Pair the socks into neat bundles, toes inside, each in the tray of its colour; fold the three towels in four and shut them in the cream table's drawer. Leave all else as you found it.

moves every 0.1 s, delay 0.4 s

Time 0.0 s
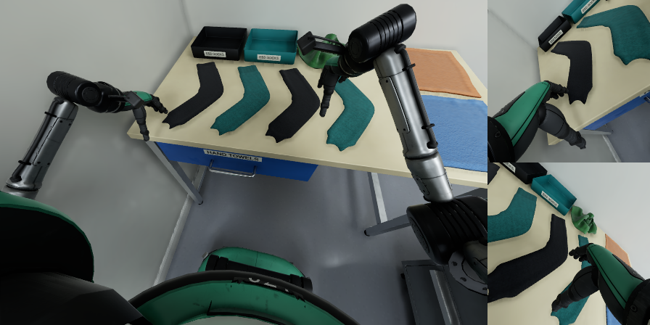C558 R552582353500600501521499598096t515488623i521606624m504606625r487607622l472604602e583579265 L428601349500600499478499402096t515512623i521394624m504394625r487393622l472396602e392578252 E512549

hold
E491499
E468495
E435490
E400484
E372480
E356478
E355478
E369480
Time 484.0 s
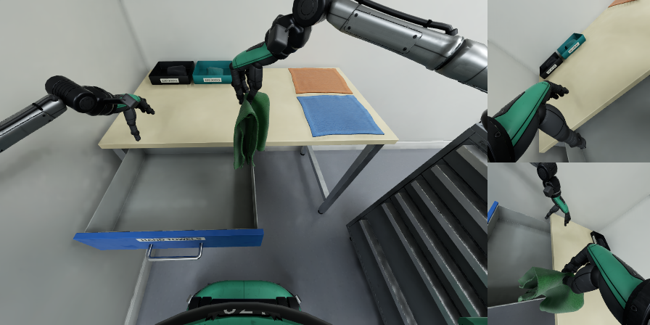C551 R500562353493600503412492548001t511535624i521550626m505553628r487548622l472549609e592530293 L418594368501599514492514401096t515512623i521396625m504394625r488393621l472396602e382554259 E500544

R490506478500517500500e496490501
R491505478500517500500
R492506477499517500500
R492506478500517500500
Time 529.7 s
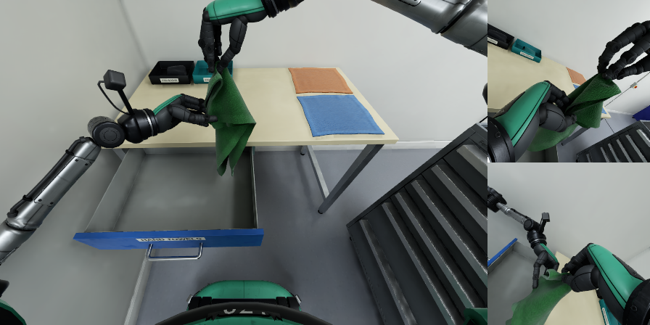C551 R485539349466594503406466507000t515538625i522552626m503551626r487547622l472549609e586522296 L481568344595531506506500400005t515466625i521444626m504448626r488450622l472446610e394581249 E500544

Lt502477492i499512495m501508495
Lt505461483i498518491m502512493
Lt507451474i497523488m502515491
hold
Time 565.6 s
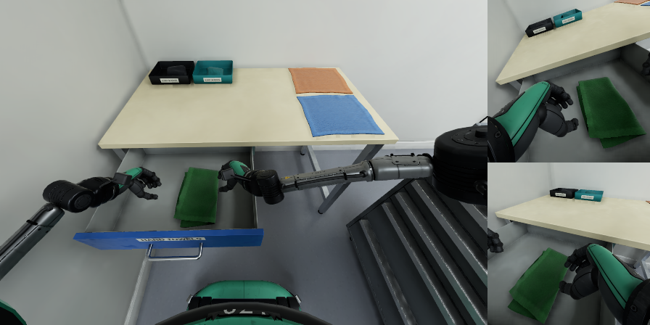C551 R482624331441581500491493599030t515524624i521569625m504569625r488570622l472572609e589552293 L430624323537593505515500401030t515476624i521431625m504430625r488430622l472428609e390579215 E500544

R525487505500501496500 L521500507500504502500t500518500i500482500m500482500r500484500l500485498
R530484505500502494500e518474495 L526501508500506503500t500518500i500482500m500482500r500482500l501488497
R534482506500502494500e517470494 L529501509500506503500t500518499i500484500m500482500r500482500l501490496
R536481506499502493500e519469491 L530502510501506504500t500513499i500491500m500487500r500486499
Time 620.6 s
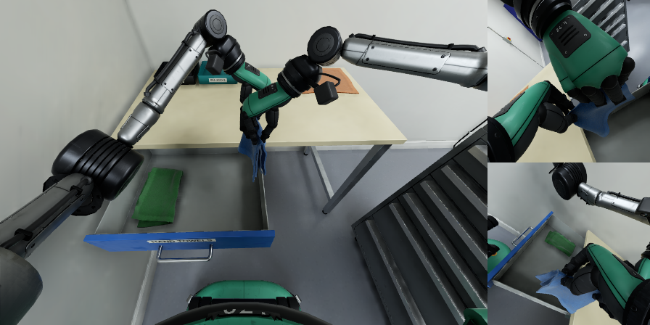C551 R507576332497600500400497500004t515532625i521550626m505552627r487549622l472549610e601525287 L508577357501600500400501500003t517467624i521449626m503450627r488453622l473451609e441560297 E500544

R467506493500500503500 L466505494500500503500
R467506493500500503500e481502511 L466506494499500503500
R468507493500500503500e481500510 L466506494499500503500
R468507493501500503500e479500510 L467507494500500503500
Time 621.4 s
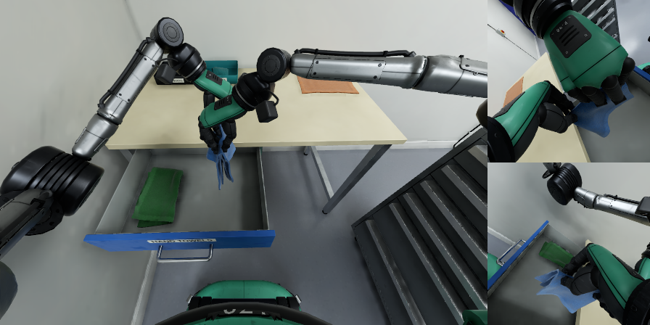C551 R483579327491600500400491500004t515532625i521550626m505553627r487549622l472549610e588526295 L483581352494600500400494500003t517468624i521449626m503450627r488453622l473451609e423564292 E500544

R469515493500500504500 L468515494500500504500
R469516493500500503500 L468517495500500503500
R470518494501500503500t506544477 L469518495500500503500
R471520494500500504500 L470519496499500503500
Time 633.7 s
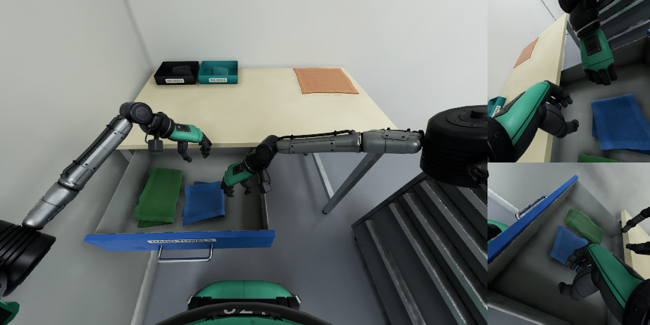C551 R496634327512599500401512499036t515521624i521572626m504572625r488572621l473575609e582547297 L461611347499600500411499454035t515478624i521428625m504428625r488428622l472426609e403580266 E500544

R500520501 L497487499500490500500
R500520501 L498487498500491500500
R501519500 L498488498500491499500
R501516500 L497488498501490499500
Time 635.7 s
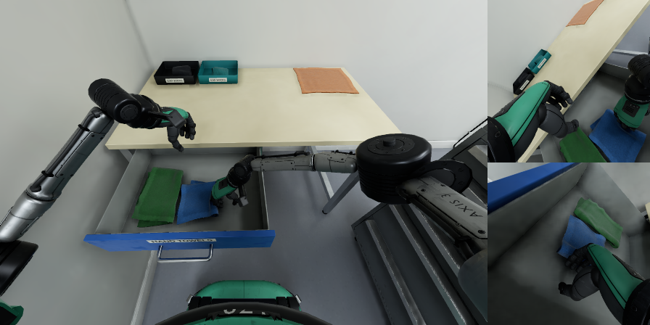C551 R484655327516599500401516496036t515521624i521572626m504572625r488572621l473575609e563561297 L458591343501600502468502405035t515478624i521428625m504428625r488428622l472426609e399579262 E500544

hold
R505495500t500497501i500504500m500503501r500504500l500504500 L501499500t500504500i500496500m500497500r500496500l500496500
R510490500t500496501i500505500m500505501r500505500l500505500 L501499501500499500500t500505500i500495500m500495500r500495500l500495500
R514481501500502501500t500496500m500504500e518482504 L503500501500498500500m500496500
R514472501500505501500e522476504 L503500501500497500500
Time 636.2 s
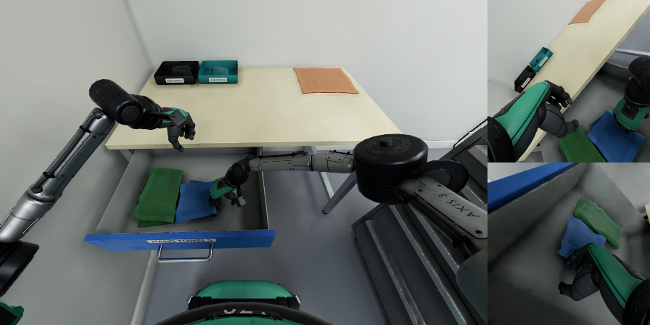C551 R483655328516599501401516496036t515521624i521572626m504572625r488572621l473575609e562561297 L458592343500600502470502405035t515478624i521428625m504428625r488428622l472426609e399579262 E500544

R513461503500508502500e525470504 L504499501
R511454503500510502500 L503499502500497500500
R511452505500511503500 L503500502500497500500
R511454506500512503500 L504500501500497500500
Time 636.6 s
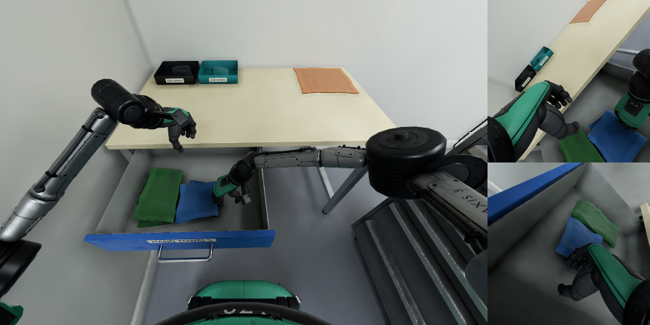C551 R487650328515599501401515498044t515517625i521577626m504577625r488577621l473579609e567557298 L459592343500600502472502404044t515483624i521423625m504423625r488423622l472421609e400580262 E500544

R514461507500514502500 L505500501500497500500
R518466507500517502500e522472494 L507499502500497500500
R523471508501519502500 L509499503500497500500
R527473509501520502500 L510499502500497500500
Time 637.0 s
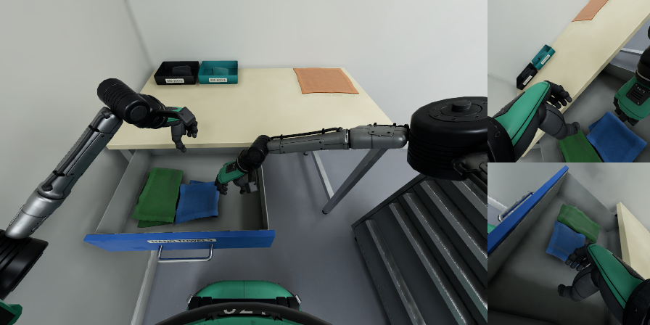C551 R492632329511599499401511512045t515517624i521577626m504577625r488577621l473579609e577545299 L460592344500600502475502403045t515483624i521423625m504423625r488423622l472421609e401580264 E500544

R530476509501520502500 L512500502500497500500
R532477510501520502500 L513499502500496500500
R534479510501520502500 L514499503500496500500
R534480511501520502500 L515500502500496500500
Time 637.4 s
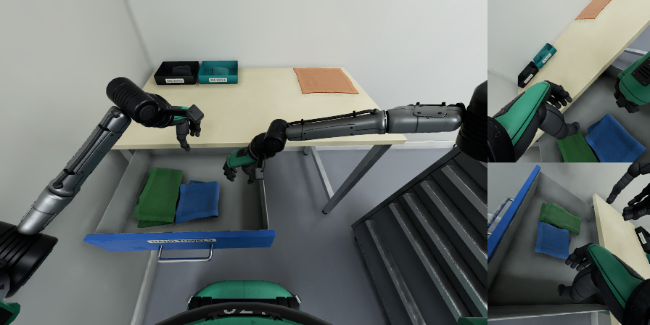C551 R499619332508600498406508535045t515517624i521577626m504577625r488577621l473579609e587534296 L463592345500600502480502402045t515483624i521423625m504423625r488423622l472421609e404581266 E500544

R534481510501520502500e524490480 L515500502500497500500
R533482510501520502500e521492481 L516499502500497500500
R532483510501520501500 L516499502500497500500
R531485509501520500500 L517500501500497500500
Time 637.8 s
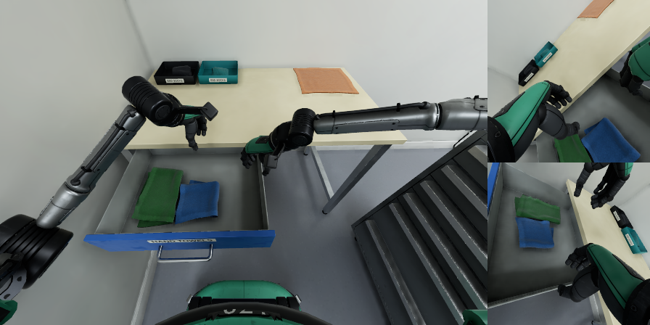C551 R512610336504600498420504559045t515517624i521577626m504577625r488577621l473579609e598529290 L468592346500600502485502401045t515483624i521423625m504423625r488423622l472421609e408582269 E500544

R530484509501520500500 L518499502501496500500
R531485509501520500500 L519500501501496500500
R531486508501520500500 L520500501500496500500
R530487508501520500500 L521499501500497500500
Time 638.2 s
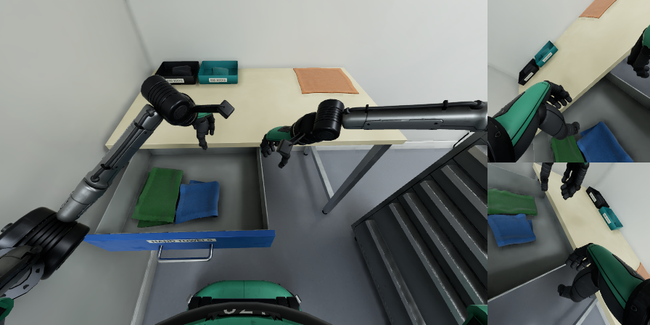C551 R525603341501600499439501579045t515517624i521577626m504577625r488577621l473579609e608526282 L474592347500600501489501401045t515483624i521423625m504423625r488423622l472421609e413582273 E500544

R530487508501520500500e507495489 L523499501500497500500
R530488509500519500500e507497490 L523500501500497500500
R528490508501518500500e506497492 L522499500500497500500e517497510
R524494506500516500500 L520501500500497500500
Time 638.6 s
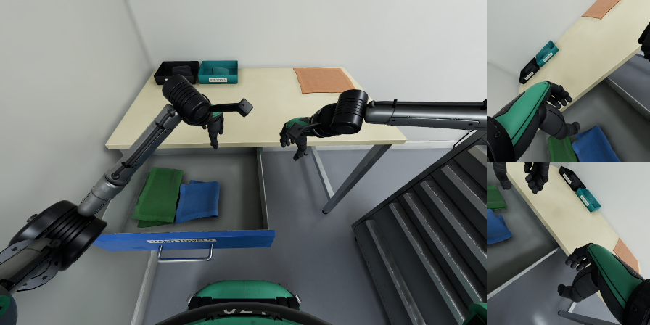C551 R537597344500600500463500593045t515517624i521577626m504577625r488577621l473579609e614526275 L482592348500600502495502400045t515483624i521423625m504423625r488423622l472421609e420583276 E500544

R518493505501512500500 L515497501
R513496503500508499500 L511500500500499500500
R506498501500504499500
R502499501
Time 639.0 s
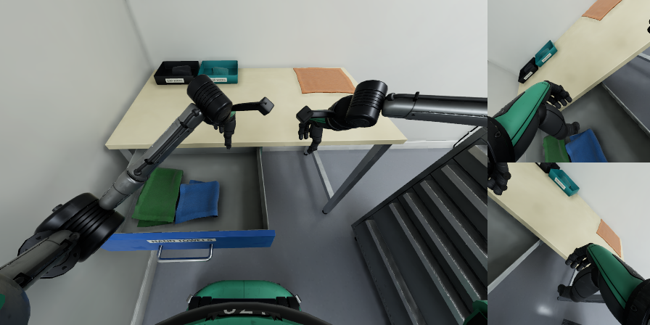C551 R549593347500600501489499599045t515517624i521577626m504577625r488577621l473579609e617525271 L491592348500600501499501400045t515483624i521423625m504423625r488423622l472421609e427583280 E500544

L500500500
R500500500500500500500
hold
B500498500
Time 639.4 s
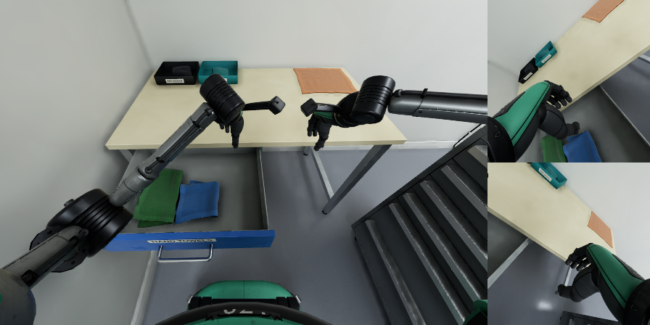C551 R553592349500600502499498600045t515517624i521577626m504577625r488577621l473579609e618525269 L494592349500600502500502400045t515483624i521423625m504423625r488423622l472421609e431582282 E500544

B501492500
B502483500
B503473500
B503464500
B504456501
B505449501
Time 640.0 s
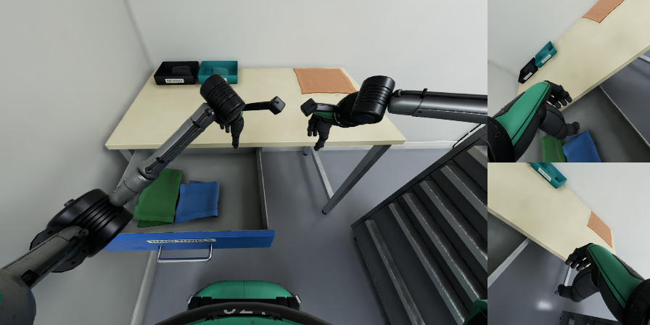C551 R554592349500600502499498600045t515517624i521577626m504577625r488577621l473579609e618525269 L495592349500600502500502400045t515483624i521423625m504423625r488423622l472421609e432582282 E500544

B506444501
B506439500
B506436501
B506433501
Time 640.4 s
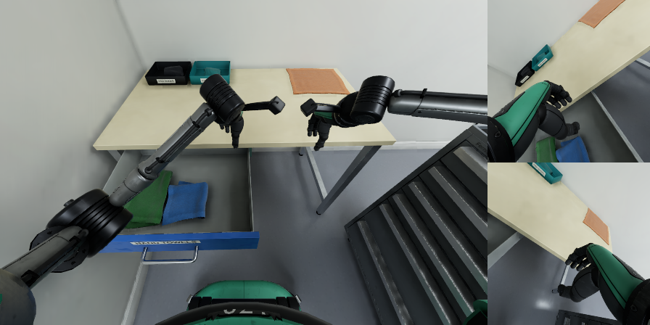C551 R554592349500600502499498600045t515517624i521577626m504577625r488577621l473579609e618525269 L495592348500600502500502400045t515483624i521423625m504423625r488423622l472421609e431582282 E500544

B506432501
B506433500
B506435501
B506438501
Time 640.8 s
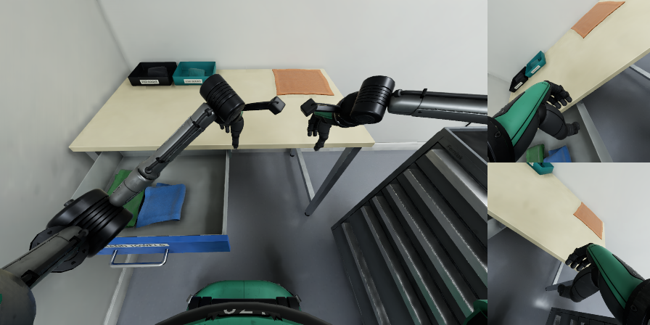C551 R554592349500600502499498600045t515517624i521577626m504577625r488577621l473579609e618525269 L495592348500600502500502400045t515483624i521423625m504423625r488423622l472421609e431582282 E500544

B506443501
B505449500
B505456500
B504463500
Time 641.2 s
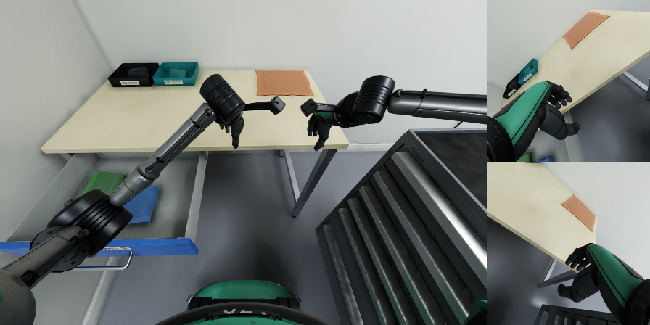C551 R553592349500600502499498600045t515517624i521577626m504577625r488577621l473579609e617525269 L494592348500600502500502400045t515483624i521423625m504423625r488423622l472421609e431582282 E500544

B503471500
B501480500
B501490501
B502498500
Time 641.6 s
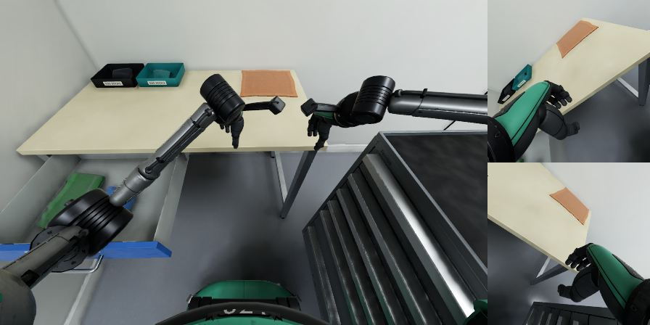C551 R553592349500600502499498600045t515517624i521577626m504577625r488577621l473579609e617525269 L494592348500600502500502400045t515483624i521423625m504423625r488423622l472421609e431582282 E500544

B505501500
B509501500
B515500500
B520499500
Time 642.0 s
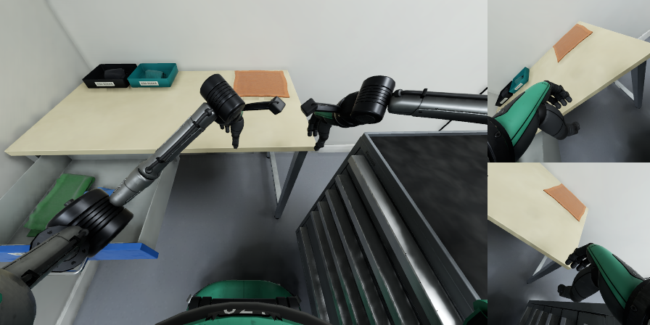C551 R553592349500600502499498600045t515517624i521577626m504577625r488577621l473579609e617525269 L494592348499600502500502400045t515483624i521423625m504423625r488423622l472421609e430582282 E500544

B524499500
B528500500
B532500500
B535500500
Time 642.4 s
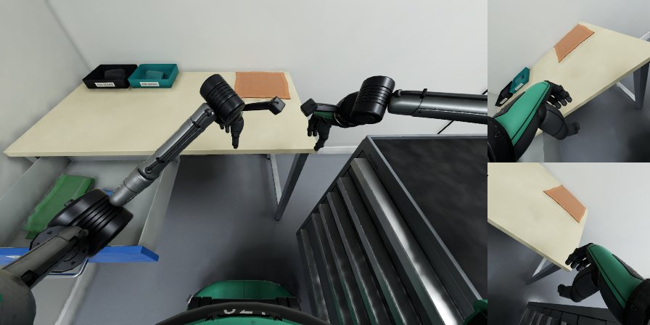C550 R554592349500600502499498600045t515517624i521577626m504577625r488577621l473579609e618525270 L495592349500600502500502400045t515483624i521423625m504423625r488423622l472421609e432582282 E500544

B537500500
B540500499
B542500500
B544500500
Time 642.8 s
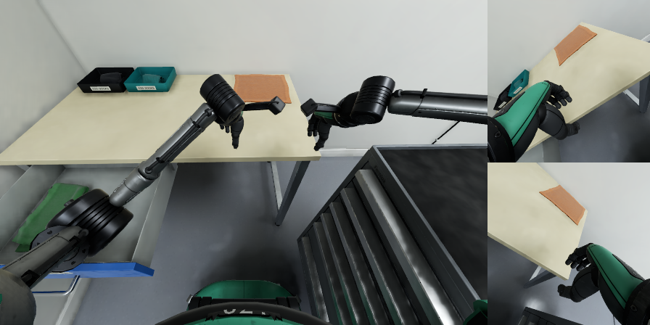C550 R553592349500600502499498600045t515517624i521577626m504577625r488577621l473579609e618525270 L495592349500600502500502400045t515483624i521423625m504423625r488423622l472421609e431582282 E500544

B545500500
B545500500
B544500500
B543500500
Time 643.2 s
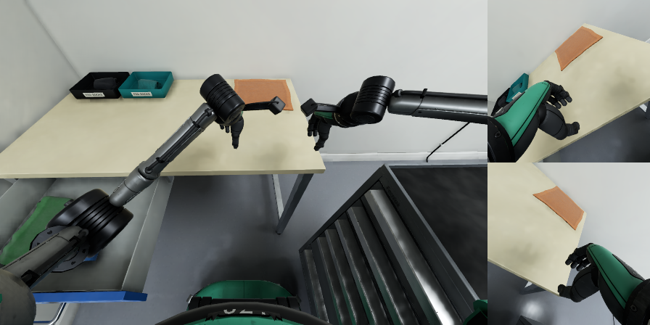C551 R553592349500600502499498600045t515517624i521577626m504577625r488577621l473579609e618525269 L495592349500600502500502400045t515483624i521423625m504423625r488423622l472421609e431582282 E500544

B542500499
B540500500
B538500500
B535500500
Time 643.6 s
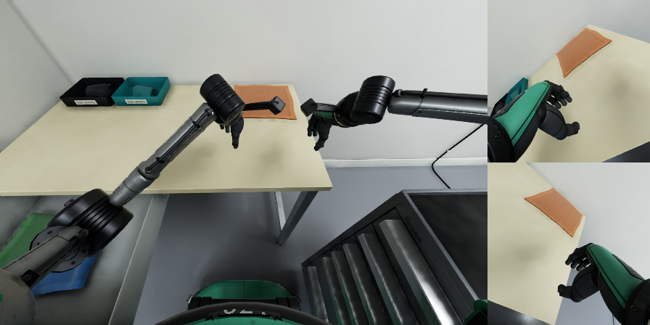C551 R553592349500600501499499600045t515517624i521577626m504577625r488577621l473579609e618525269 L495592348500600502500502400045t515483624i521423625m504423625r488423622l472421609e431582282 E500544

B532500500
B528500500
B524500500
B519500500
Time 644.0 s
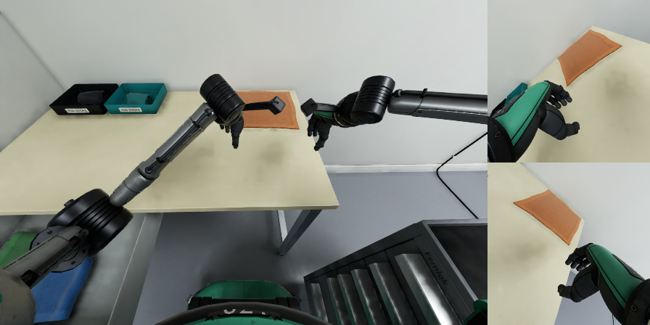C551 R553592349500600501499499600045t515517624i521577626m504577625r488577621l473579609e618525269 L495592348500600502500502400045t515483624i521423625m504423625r488423622l472421609e431582282 E500544

B515500500
B510500500
hold
hold
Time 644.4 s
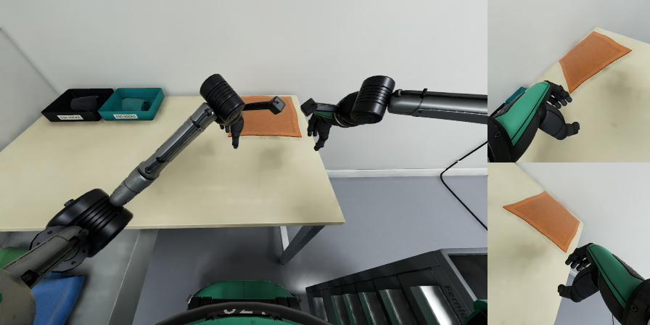C551 R553592349500600501499499600045t515517624i521577626m504577625r488577621l473579609e618525269 L495592348500600502500502400045t515483624i521423625m504423625r488423622l472421609e431582281 E500544

hold
hold
hold
hold
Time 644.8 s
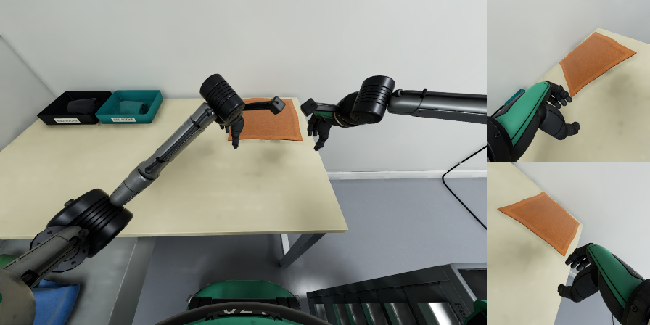C551 R553592349500600501499499600045t515517624i521577626m504577625r488577621l473579609e618525269 L495592348500600502500502400045t515483624i521423625m504423625r488423622l472421609e431582281 E500544

R500501505 L500501505
R500501511 L499501511
R499502519 L499503519
R499504525 L499505525
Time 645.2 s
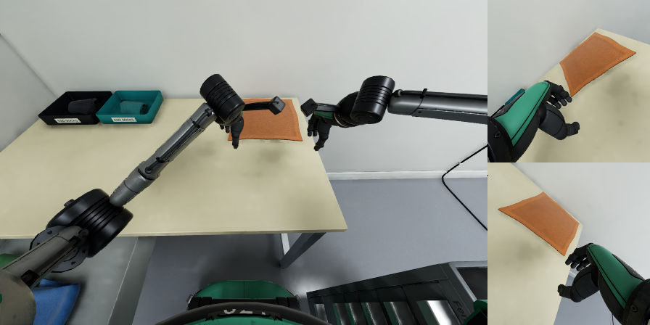C551 R553592349500600502499498600045t515517624i521577626m504577625r488577621l473579609e618525269 L495592349500600502500502400045t515483624i521423625m504423625r488423622l472421609e431582282 E500544

R499508530 L500508530
R500510532 L500510533
R500512533e482503521 L499513533
R500513532e481501520 L499514532
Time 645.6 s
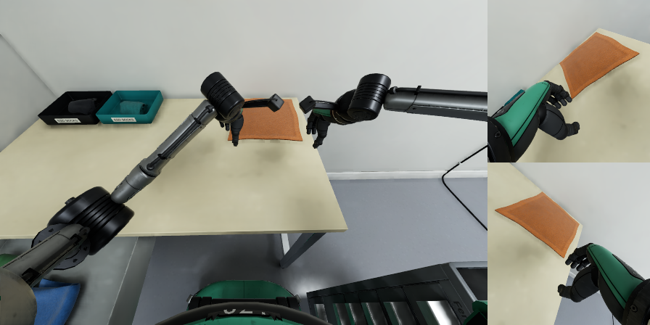C551 R553592353500600501499499600045t515517624i521577626m504577625r488577621l473579609e616525272 L494592353500600502500502400045t515483624i521423625m504423625r488423622l472421609e432581283 E500544

R499515531501501500500e481505519 L499515531
R499515529e481508518 L500516530
R500517528 L500519528
R500517528 L500519527
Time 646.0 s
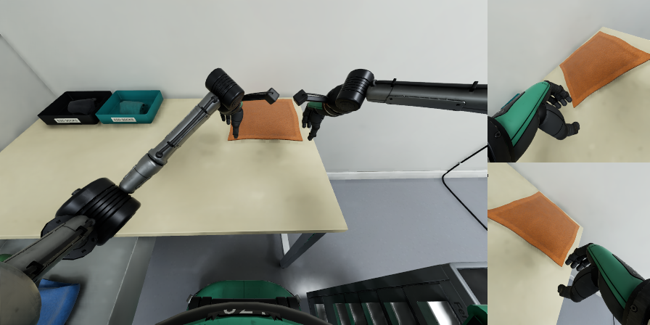C551 R553596365500600501499499600045t515517624i521577626m504577625r488577621l473579609e610526279 L494596365500600501501501400045t515483624i521423625m504423625r488423622l472421609e436578286 E500544

R500520526 L500520526
R500521524 L501522524500501500500
R501522521 L501523521
R501521517 L501522517
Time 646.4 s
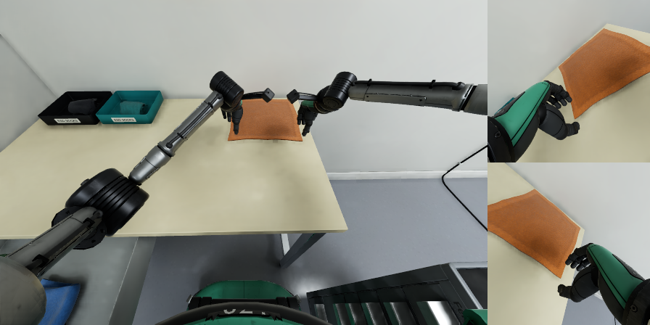C551 R553603378500600501500499600045t515517624i521577626m504577625r488577621l473579609e602529287 L494603378500600501501501400045t515483624i521423625m504423625r488423622l472421609e440575289 E500544

R500517513 L500517512
R500511509 L500513508
R500505504 L500506504
R500501501
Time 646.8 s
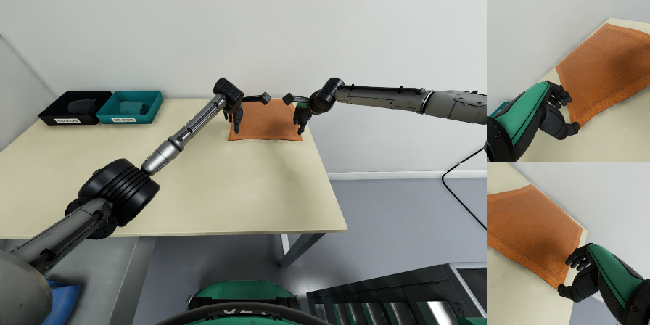C551 R553611388500600501500499600045t515517624i521577626m504577625r488577621l473579609e594535293 L494612387500600501500501400045t515483624i521423625m504423625r488423622l472421609e447571292 E500544

hold
hold
L500500500
R500500500
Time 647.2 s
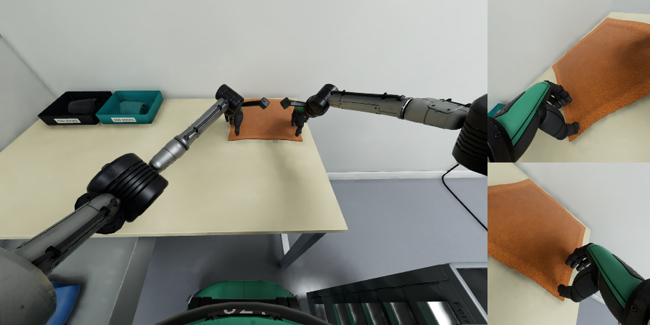C551 R553617392500600501500499600045t515517624i521577626m504577625r488577621l473579609e589539295 L494618391500600501500501400045t515483624i521423625m504423625r488423622l472421609e451569293 E500544

hold
R500502500 L500501500
R500505500 L500505500
R500508500 L500509500
R500509500 L501511499
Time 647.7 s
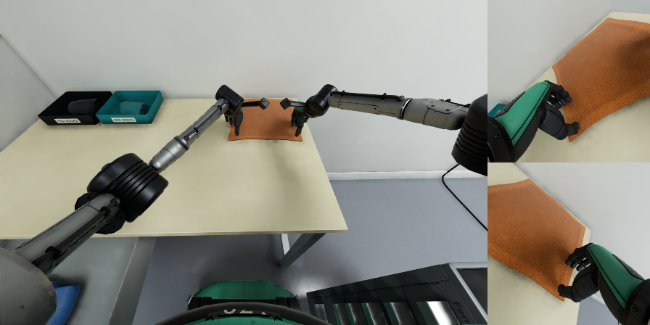C551 R553617392500600502500498600045t515517624i521577626m504577625r488577621l473579609e589539295 L494618392500600501500501400045t515483624i521423625m504423625r488423622l472421609e450569293 E500544

R500507500e497501502 L501509500
R500504499 L500504500
hold
hold
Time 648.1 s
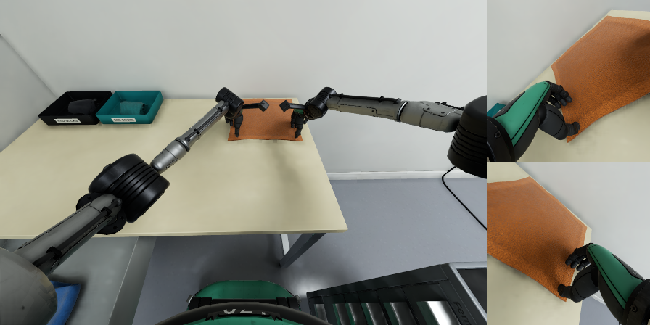C551 R553619392500600502500498600045t515517624i521577626m504577625r488577621l473579609e588540295 L494620392500600501500501400045t515483624i521423625m504423625r488423622l472421609e451569293 E500544

hold
R500502497 L500501497
R500502493i501500500m500500501 L500501494
R500502489 L500501489
R500502485 L500501486t501501501
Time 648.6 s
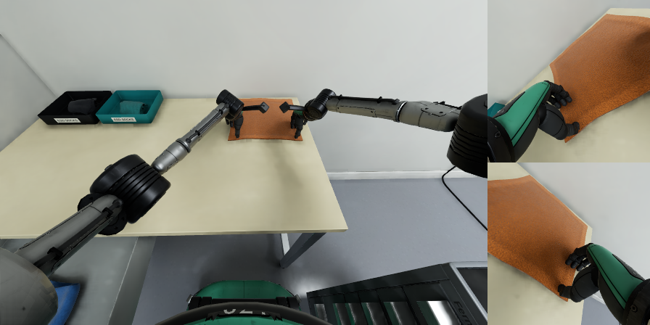C551 R553620392500600502500498600045t515517624i521577626m504577625r488577621l473579609e588540296 L494621392501600501500501400045t515483624i521423625m504423625r488423622l472421609e451570293 E500544

R500502481 L499501482
R500502479t500499501 L500501480
R500502478i500499499 L499501479e484512490
R500502477t500498501 L500501479e485511491
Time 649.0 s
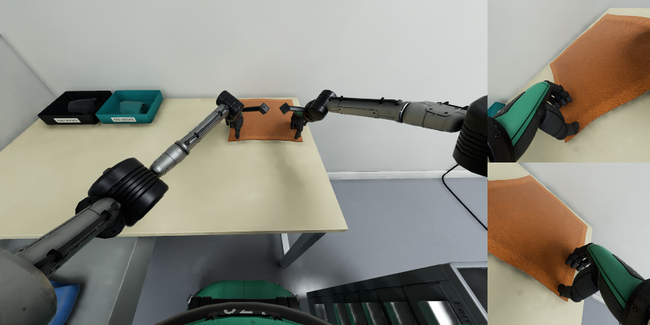C551 R553620390500600502500498600045t515518624i521577626m504577626r488577621l473579609e590539295 L494621389500600502500502400045t515483624i521423625m504423625r488423622l472421609e450572291 E500544

R501502477 L499501479
R501503477t500498500m500500499 L500502479500500500500t500502500
R501502478i500500501e512495491 L500501479
R500502478 L500502479
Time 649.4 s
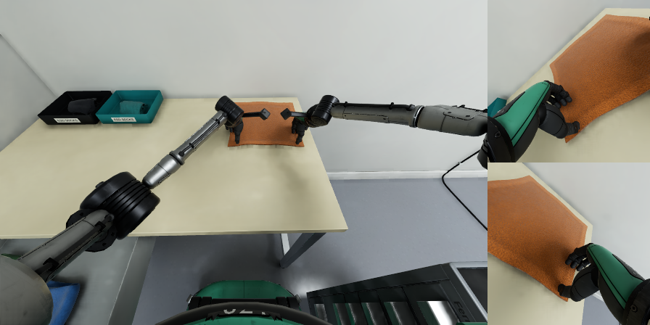C551 R552620383500600502500498600045t515518625i521577625m504577626r488577621l473579609e596538292 L494621382500600502500502400044t515482625i521423625m504423625r488423622l472421609e444578288 E500544

R500502478 L500502478
R500502477t500498500 L500502478
R500502477 L500501478
R501502478t500497500i499500500 L500502479
